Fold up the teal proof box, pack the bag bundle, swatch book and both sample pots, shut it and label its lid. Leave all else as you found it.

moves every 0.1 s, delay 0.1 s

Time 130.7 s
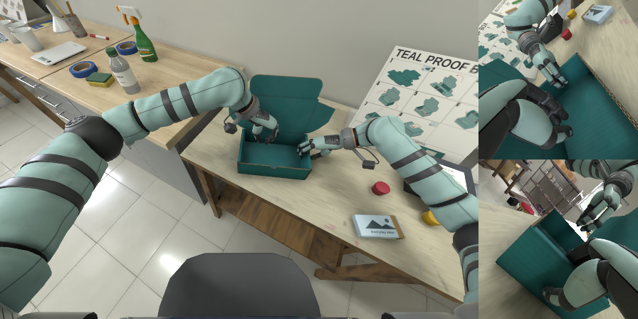C556 R558612335470595505406470517022t512523603i517558605m503558605e621582265 L521592339500600500400500494021t512476604i517445605m503442606e432557310 E500548

R497460499498500489500i501500500 L498451500t500518500i500483500m500485500
R498460499499500493500 L499451499i500489500
R499466499 L499451499m500496500
R499480499 L499451499
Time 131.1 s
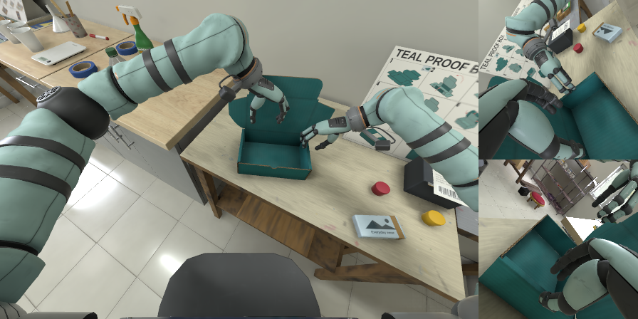C556 R558596335483598503403483518027t512520604i518559605m503559606e624570270 L521571338500600500400500495058t513496605i518425606m503425606e433543312 E500548

R499493499 L499451499
L499451499
R499499499 L499454499
L499471499
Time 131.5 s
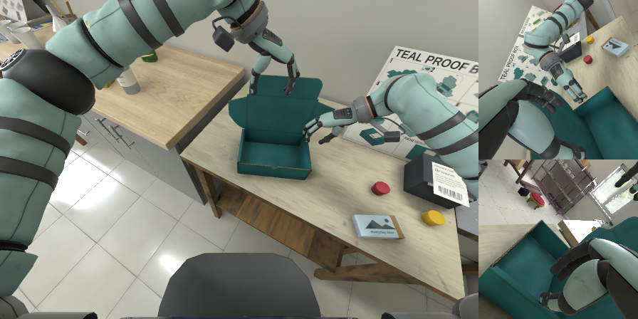C556 R558593335483598503403482518027t512520604i518559605m503559606e624569271 L521549339500600500400500495060t512497605i518425605m503425606e436530311 E500548

hold
hold
hold
L499499498
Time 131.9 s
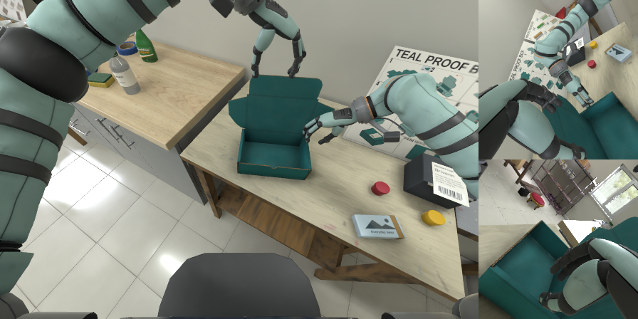C556 R558593335483598503403482518027t512520604i518559605m503559606e624569271 L521545339500600500400500495060t512497605i518425605m503425606e437528311 E500548

hold
R499498497
R498498497
R498498498
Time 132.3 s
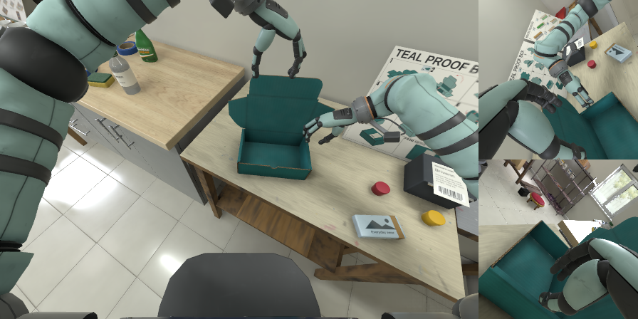C556 R558592334483598503403482517027t512520604i518559605m503559606e624569270 L521545338500600500400500495060t512497605i518425605m503425606e437528311 E500548

hold
hold
B500500499
B500501494
B501503486
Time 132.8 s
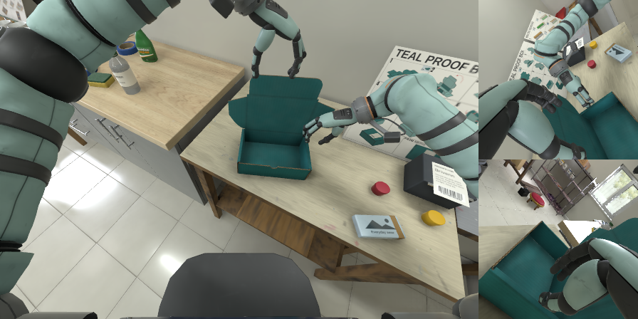C556 R558592334483598503403482517027t512520604i518559605m503559606e625569270 L521545338500600500400500495060t512497605i518425605m503425606e437528311 E500548

B502505477
B503507469
B503509461
B503511453
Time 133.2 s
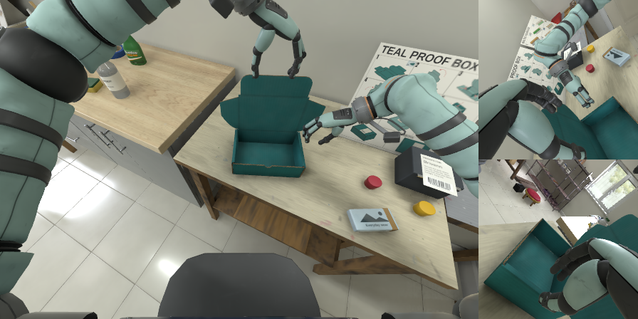C556 R557592334483598503403482518027t512520604i518559605m503559606e625569269 L521545338500600500400500495060t512497605i518425605m503425606e438528312 E500548

B504512445
B505513439
B506514434
B506516429
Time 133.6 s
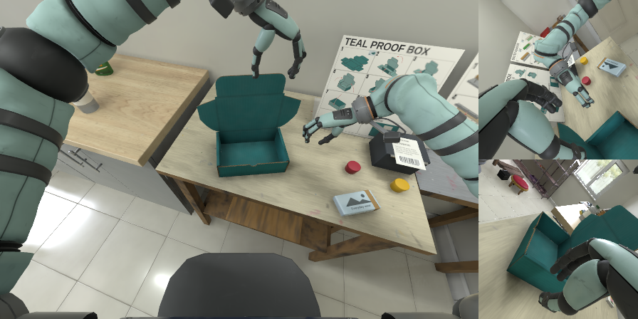C556 R558592334483598503403482518027t512520604i518559605m503559606e625569268 L521545338500600500400500495060t512497605i518425605m503425606e438528313 E500548

B506517426
B506517422
B507517420
B507517420
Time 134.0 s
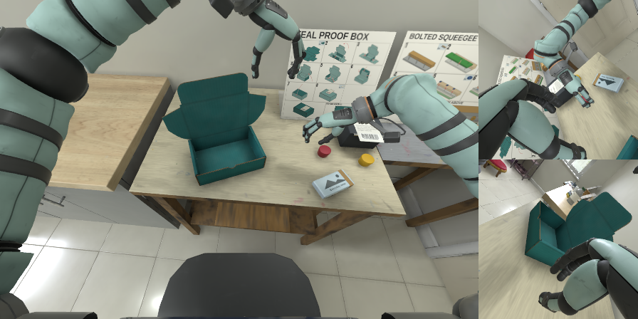C556 R558592334483598503403482518027t512520604i518559605m503559606e625569267 L521545338500600500400500495060t512497605i518425605m503425606e439528313 E500548

B507517420
B507517421
B506517423
B506517426
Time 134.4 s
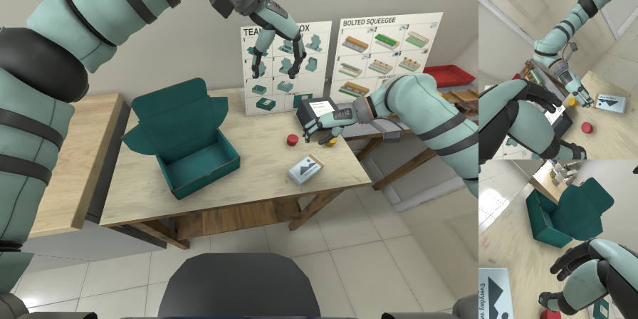C556 R558592334482598503403482518027t512520604i518559605m503559606e625569267 L521545338500600500400500495060t512497605i518425605m503425606e439528313 E500548

B506516430
B505514435
B505513440
B504511447
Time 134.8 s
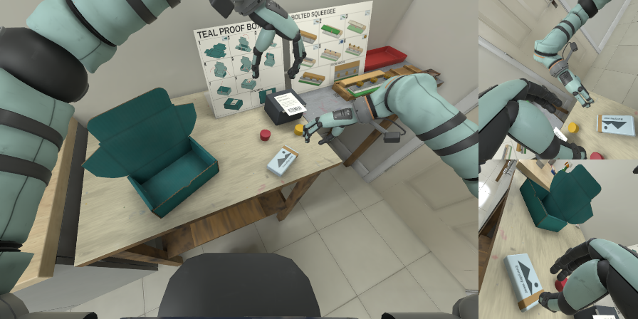C556 R558592334483598503403482518027t512520604i518559605m503559606e625569268 L521545338500600500400500495060t512497605i518425605m503425606e438528313 E500548

B503510454
B503509462
B503507470
B502504479
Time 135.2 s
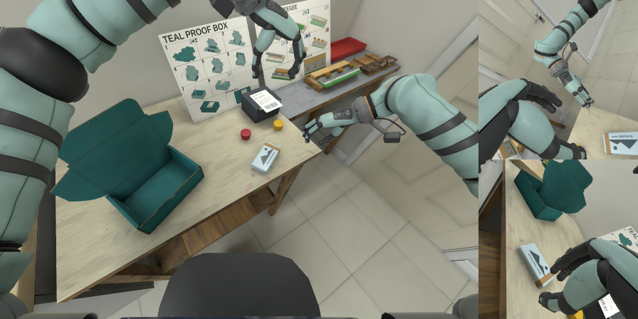C556 R558592334483598503403482518027t512520604i518559605m503559606e625569270 L521545338500600500400500495060t512497605i518425605m503425606e437528312 E500548

B501502488
hold
hold
hold
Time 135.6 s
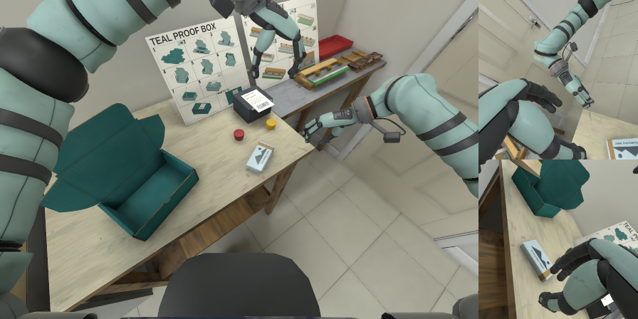C556 R558592334482598503403482518027t512520604i518559605m503559606e624569270 L521545338500600500400500495060t512497605i518425605m503425606e437528311 E500548

hold
hold
hold
hold
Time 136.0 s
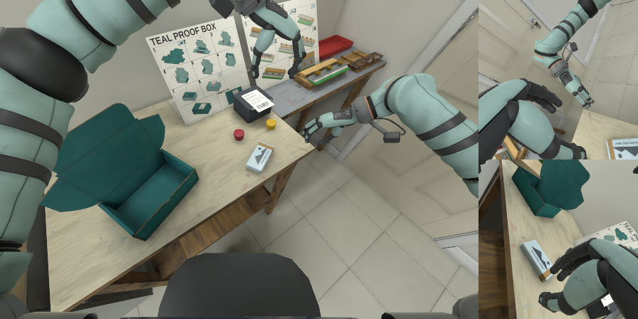C556 R558592334483598503403482518027t512520604i518559605m503559606e624569270 L521545338500600500400500495060t512497605i518425605m503425606e437528311 E500548

hold
E511500
E533500
E555500
E559500
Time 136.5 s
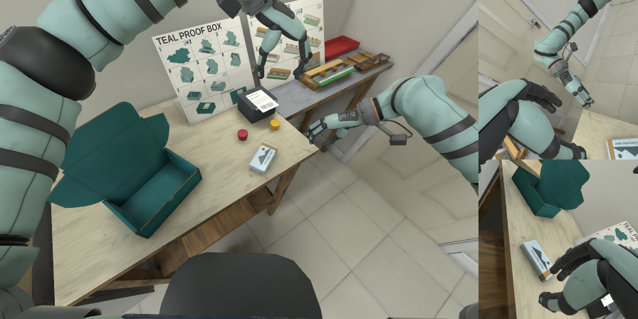C556 R562592331483598504404482522027t512520604i518559605m503559606e626569265 L526545337500600500400500499060t512497605i518425605m503425606e440528314 E503548

E543500
hold
hold
hold
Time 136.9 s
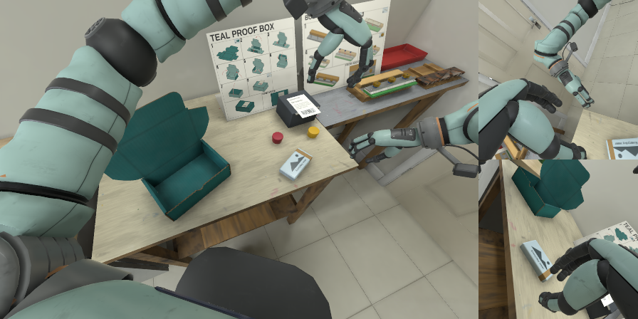C556 R581593317484598507411482541027t512520604i518559605m503559606e630569239 L547545330500600500402500520060t512497605i518425605m503425606e458529325 E515548

hold
hold
hold
L478499499501492501500t500501500i500499500m500499500
L458499500502484501500
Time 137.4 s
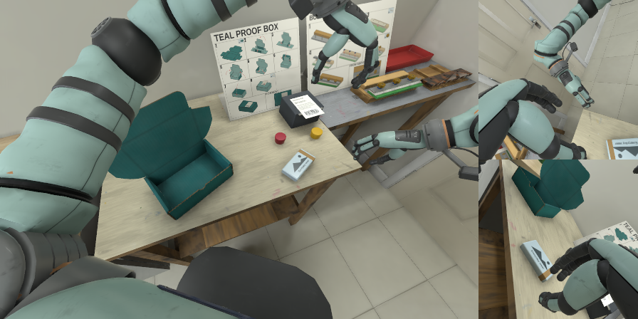C556 R581593317484598507411482542027t512520604i518559605m503559606e629569238 L544545330499600501401499516061t512498605i518425605m503424606e454528326 E515548

L450499500502481501500i500499500
L449499500502481502500
L451499500502481502500
L452499500502481502500
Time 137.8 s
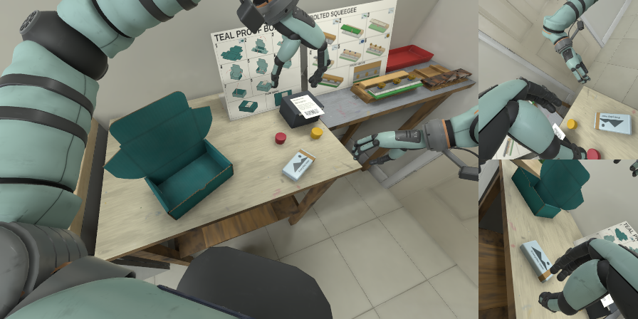C556 R582593317484598507411482542027t512520604i518559605m503559606e630569238 L523545331497600504401498487062t512498605i518424606m503424606e432525324 E515548

L452499500501481502500
L452499500501481502500
L451499500502481503500
L451499500502481503500
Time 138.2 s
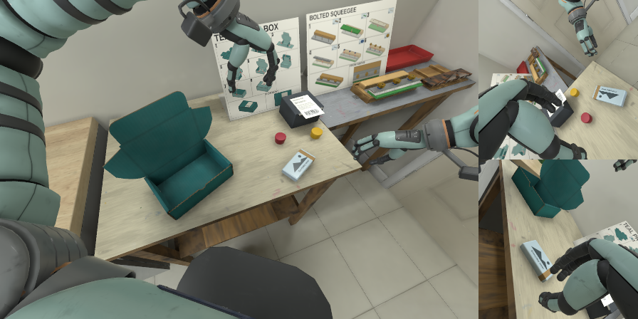C556 R582593317484598507411482542027t512520604i518559605m503559606e630569238 L502546331494600506409496459062t512498605i518424606m503424606e413520315 E515548

L451499500502481502500
L452499500501482502500
L452499500501481503500
L452499500502481503500
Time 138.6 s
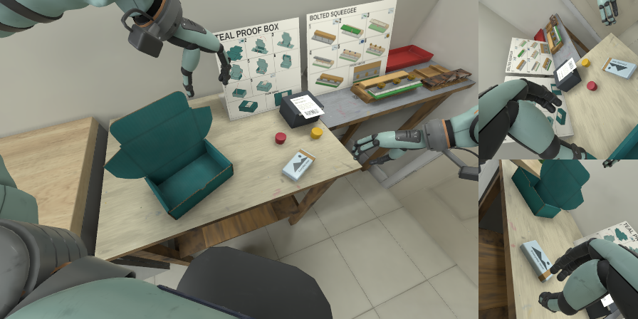C556 R582593317484598507411482542027t512520604i518559605m503559606e630569238 L481546332489599506424496435062t512498605i518424606m503424606e397518302 E515548

L452499500502481502500
L452499500502481502500
L452499500502481503500
L452499500502481503500
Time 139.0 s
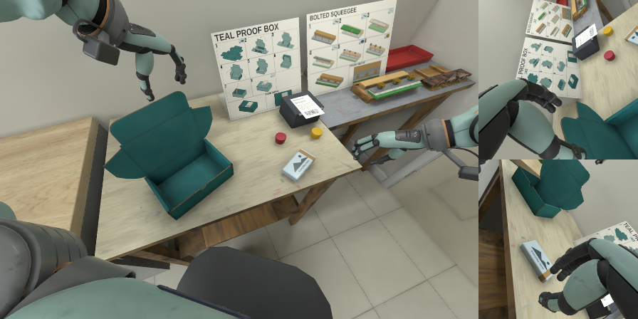C556 R582593317484598507411482542027t512520604i518559605m503559606e630569238 L461546332486599506446497416062t512498605i518424606m503424606e385517287 E515548

L452499500502481502500
L452499500502480502500
L451501502502480502500
L451504506502481503500
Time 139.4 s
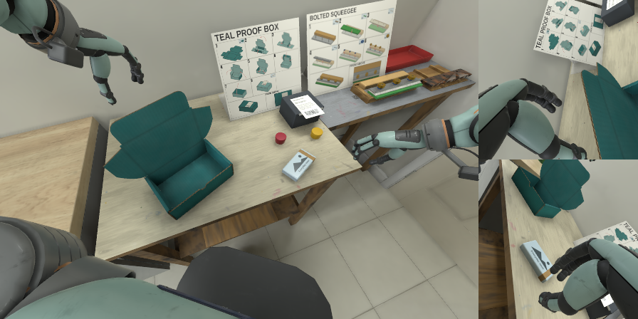C556 R582593317484598507411482542027t512520604i518559605m503559606e630569239 L440547333482598504472499404062t512498605i518424606m503424606e379517270 E515548

L453509514501483502500
L456515521501485502500
L461521528501488502500
L467525534501491501500
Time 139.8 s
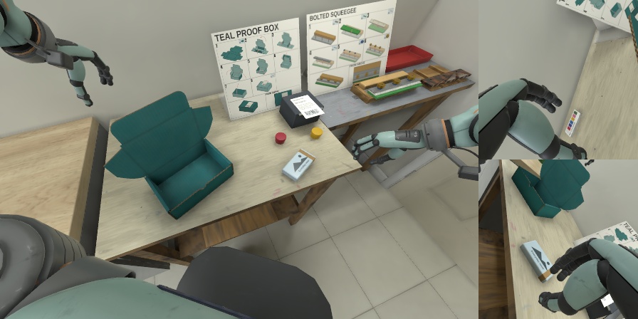C556 R582593317484598507411482542027t512520604i518559605m503559606e630569239 L421554342480598500495499400062t512498605i518424606m503424606e378517264 E515548

L471528536501493501500
R497499500501501499500t501497500i500503500m501503499 L473528536501494501500
R484498504503504495500t501491500i500509500m501509499 L473528537501494501500
R469498508506508491500t500486501i500514500m500514500 L473528537501494501500
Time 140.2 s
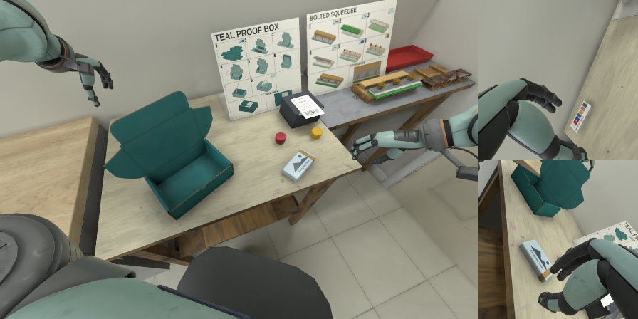C556 R580593318486599508411484543030t513518604i518561605m503561605e630570239 L410565356480598498504499400062t512498605i518424606m503424606e378518270 E515548

R462497510507510489500t500483500i500517500m500517500 L473529537501494500500
R461497510508511488500t500482500i500518500m500518500 L473529537502494500500
R460497511509511489500t500487500i500512500m500512500 L473528537502494501500
R461497511509510489500t500492500e481506535 L473529536501494501500e512515532
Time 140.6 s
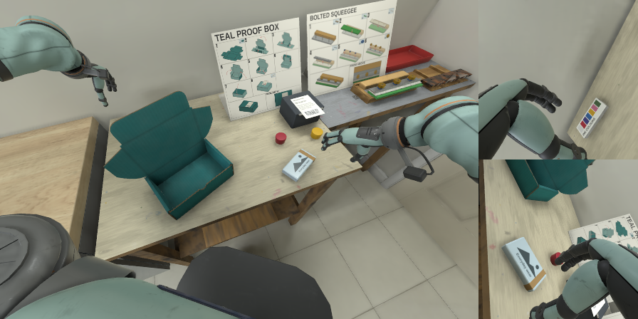C556 R563592324507598521418494557073t513497605i518583605m504583605e626569250 L397580375480598496514499401062t512498605i518424605m503424606e382525285 E515548

R462500511508510489500e475508538 L475530536501494501500
R464505510508510490500 L477531533502494501500
R472519507506508492500 L483539523501496501500
R483532503504505495500 L491543511501498501500
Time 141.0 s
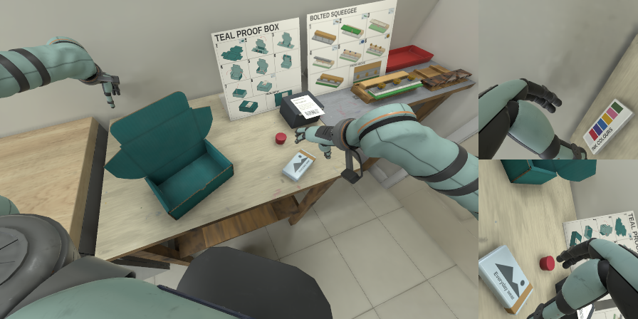C556 R548597329525593528426500567078t513494605i518584605m503584605e616574264 L388595389481598494522498402062t512498605i518424605m503424606e388533297 E515548

R493523500 L497528504
R500508498
L501499498
R501499498
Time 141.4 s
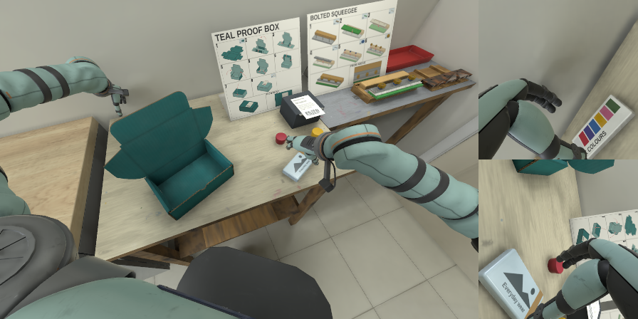C556 R547603329528592529427500569078t513494605i518584605m503584605e613578264 L387603390480598495523500403062t512498605i518424606m503424606e389536299 E515548

hold
hold
R501499500 L501498499
R502499499 L502497499
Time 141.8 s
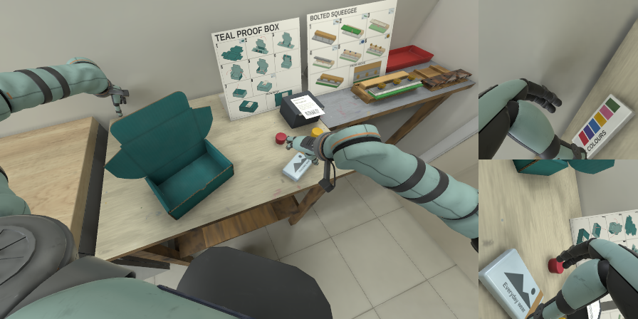C556 R547603329528592529427500568078t513494605i518584605m503584605e613578264 L387603390480598495523500403062t512498605i518424605m503424606e389537299 E515548

L502497499
hold
hold
R502514501 L501514497
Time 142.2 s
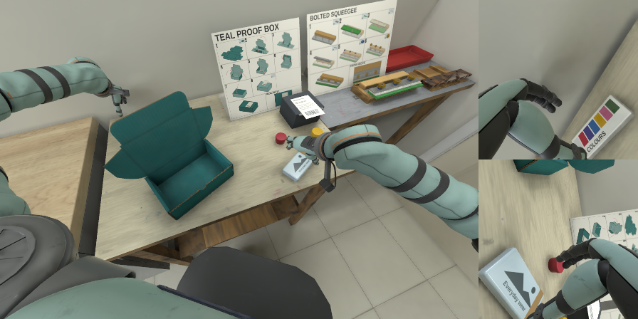C556 R547603329528592529427500568078t513494605i518584605m503584605e613578264 L387603390480598495523500403062t512498605i518424606m503424606e389537300 E515548

R503528502 L501529496
R503529501 L501530497
R501524499 L501524498
R500519499 L501518498
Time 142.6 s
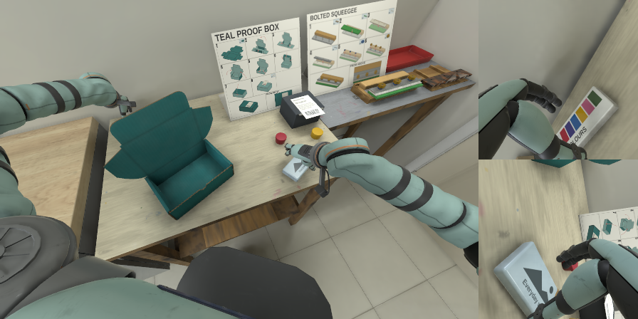C556 R548615330528592529427500569078t513494605i518584605m503584605e612585259 L387616390480598495523500403062t512498605i518424606m503424606e390542301 E515548

R501514499 L501514498
R501507499 L501507499
hold
hold
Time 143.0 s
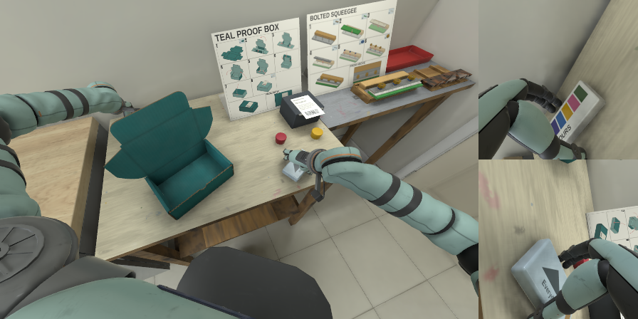C556 R547620330528592529427500568078t513494605i518584605m503584605e611587259 L387620390480598495523500403062t512498605i518424605m503424606e391544303 E515548

R500499499t500502500i500497500m500498500 Lt500498500i500502500m500503500
Rt500508500i500492500m500492500 Lt500492500i500508500m500508500
Rt500511500i500488500m500488500 Lt500489500i500511500m500512500
Rt500510500i500489500m500488500 Lt500489500i500512500m500512500
Rt500510500i500489500m500488500 Lt500490500i500512500m500513500
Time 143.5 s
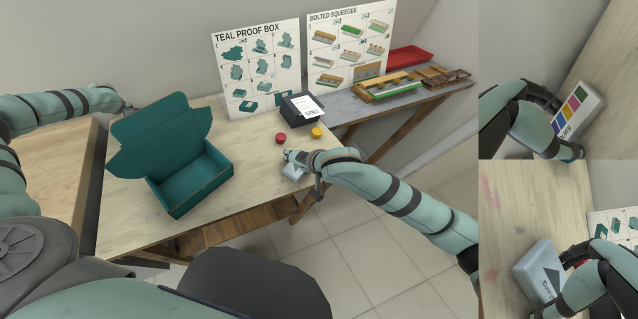C556 R547620330527592529427500568060t513503605i518575605m504575605e611587258 L387620390480598496523500403047t513491605i517429605m503433606e391544303 E515548

Rt500510500i500490500m500495500 Lt500490500i500511500m500506500
R501499499t500503500i500499500m500500499 Lt500502500i501509500m500501499
Rt500510500i500496500m500499499 Lt500496499i500501499m500503498
Rt501516499i500492499m500496499 Lt501489498i500503499m500506498
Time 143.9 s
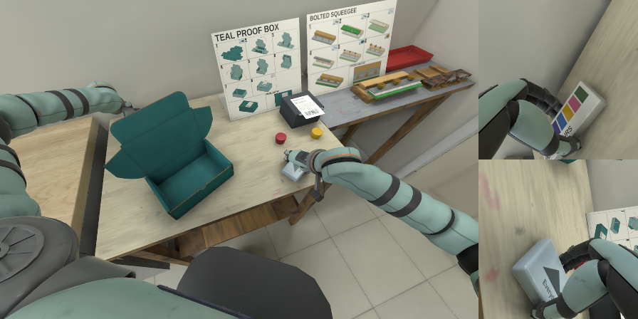C556 R547620330527592529427500568055t513504605i518571606m503572605e611587258 L387620390480598496523500403038t513488605i517437606m503437606e391544303 E515548

Rt501517499 Lt501482496i500505498m500507498
Rt501517498i500490499m500493499 Lt501484497i500506499
Ri500489499 Lt501483497i500509499m501510498
Lt500484497
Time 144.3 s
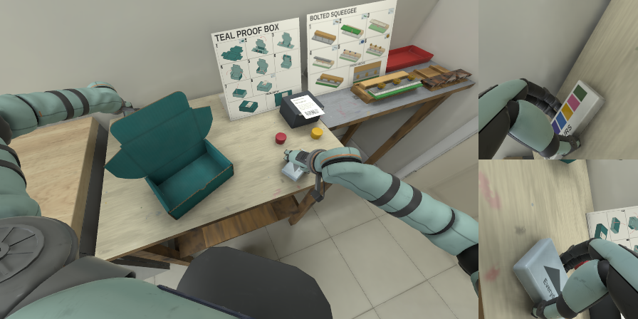C556 R548620330527592529427500568053t513506605i518572605m503572605e611587258 L387620390480598496523500403035t513485604i517437605m503438605e391544303 E515548

hold
hold
R501476499 L500481498
R500454499 L500463498
R497446498500498499500 L501454498
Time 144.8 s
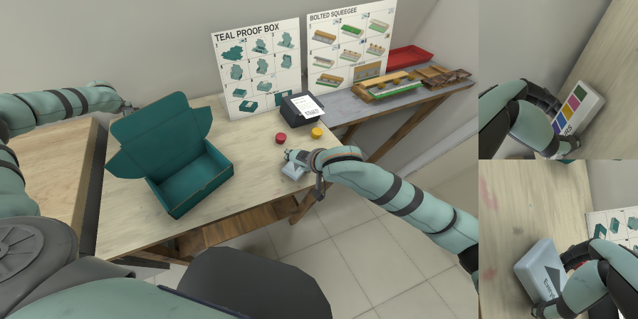C556 R548613330528592529427500569053t513506604i518571605m503572605e613582261 L387615390480598495523500403035t513485604i517438605m504438606e390541300 E515548

R492449497500495500500 L501454498
R483459497500490500500 L501455499
R474472496500485500500 L501459499t499486498i500507499m500509498
R469484496500483500500 L501474499t499489498i500505499m500508498
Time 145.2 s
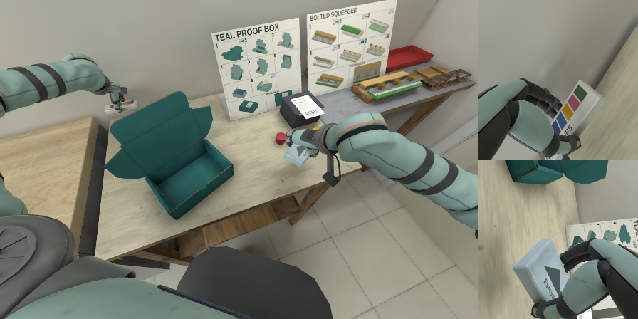C556 R542594330525591533420500560053t513506604i518571605m503571605e611572270 L387596390480598495523500403035t513485604i517438605m504438606e388534297 E515548

R468492496500482500500 L500490499
R468497495500482501500 L500497499t500488498
R469499495500482501500e482507511
R469498495500482501500
